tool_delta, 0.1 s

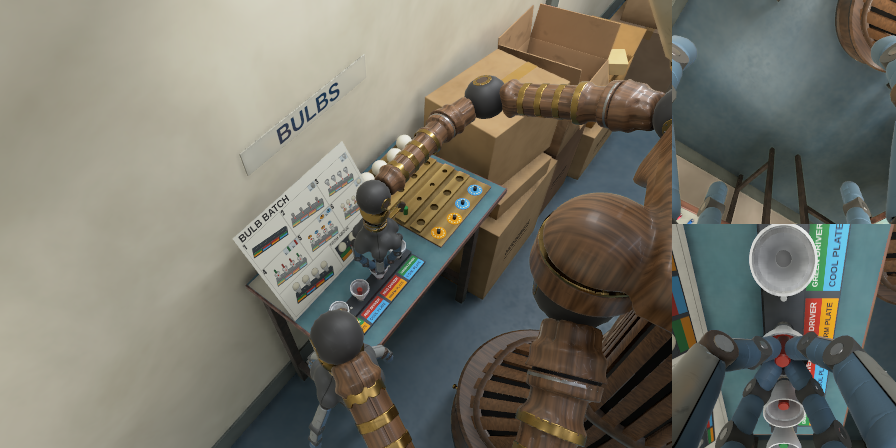R -9 1133 743, 0 100 0, 8 0 -100, 13, tips 0 -18 179, 15 0 180, 0 15 180, -17 0 180. L -75 957 315, 0 100 0, 67 0 75, 195, tips 0 110 179, 110 0 179, 0 -110 179, -110 0 179. Base. Camera 1219, -9 78 62, 99 11 0

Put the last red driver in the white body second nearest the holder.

R500500500500500500504t500497499i503500499m500502499r498500499 L500500500500500500500 B500500500
